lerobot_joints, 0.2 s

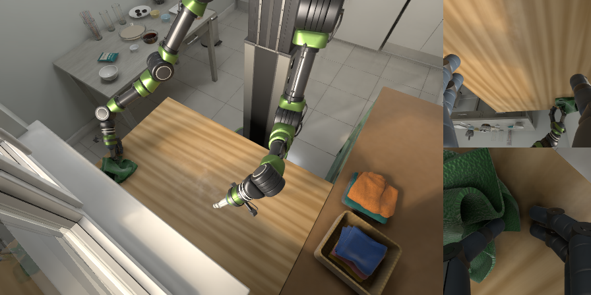R joints 29 35 38 53 -60 85, 670 -445 822, 19 3 -98, -74 -65 -16, 28, tips 0 -23 146, 12 22 147, -12 22 147. L joints 13 18 98 38 -88 163, 583 220 1013, -14 -38 -91, 94 -35 0, 126, tips 0 72 146, 12 -71 147, -12 -71 147. Torso joints 709. Base. Camera 820 407 1833, -40 -35 -85, -57 82 -7
{"right_j1.pos": 29.3, "right_j2.pos": 35.4, "right_j3.pos": 37.7, "right_j4.pos": 52.8, "right_j5.pos": -59.8, "right_j6.pos": 85.2, "right_grip.pos": 22, "right_thumb_x.pos": 0.0, "right_thumb_y.pos": -23.2, "right_thumb_z.pos": 145.8, "right_index_x.pos": 11.5, "right_index_y.pos": 21.9, "right_index_z.pos": 146.6, "right_middle_x.pos": -11.5, "right_middle_y.pos": 21.7, "right_middle_z.pos": 146.9, "left_j1.pos": 13.2, "left_j2.pos": 17.8, "left_j3.pos": 97.6, "left_j4.pos": 38.1, "left_j5.pos": -88.1, "left_j6.pos": 163.4, "left_grip.pos": 100, "left_thumb_x.pos": 0.0, "left_thumb_y.pos": 72.0, "left_thumb_z.pos": 145.6, "left_index_x.pos": 11.5, "left_index_y.pos": -70.8, "left_index_z.pos": 146.6, "left_middle_x.pos": -11.5, "left_middle_y.pos": -71.0, "left_middle_z.pos": 146.8, "t1.pos": 709.3, "forward.pos": 0.0, "left.pos": 0.0, "turn_left.pos": 0.0}

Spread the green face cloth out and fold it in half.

{"right_j1.pos": 29.3, "right_j2.pos": 36.0, "right_j3.pos": 36.0, "right_j4.pos": 53.4, "right_j5.pos": -59.1, "right_j6.pos": 84.1, "right_grip.pos": 22, "right_thumb_x.pos": 0.0, "right_thumb_y.pos": -23.1, "right_thumb_z.pos": 145.8, "right_index_x.pos": 11.5, "right_index_y.pos": 22.1, "right_index_z.pos": 146.6, "right_middle_x.pos": -11.5, "right_middle_y.pos": 21.6, "right_middle_z.pos": 146.9, "left_j1.pos": 13.2, "left_j2.pos": 17.8, "left_j3.pos": 97.6, "left_j4.pos": 38.1, "left_j5.pos": -88.1, "left_j6.pos": 163.4, "left_grip.pos": 99, "left_thumb_x.pos": 0.0, "left_thumb_y.pos": 72.0, "left_thumb_z.pos": 145.6, "left_index_x.pos": 11.5, "left_index_y.pos": -70.3, "left_index_z.pos": 146.7, "left_middle_x.pos": -11.5, "left_middle_y.pos": -70.4, "left_middle_z.pos": 146.9, "t1.pos": 709.3, "forward.pos": 0.0, "left.pos": 0.0, "turn_left.pos": 0.0}
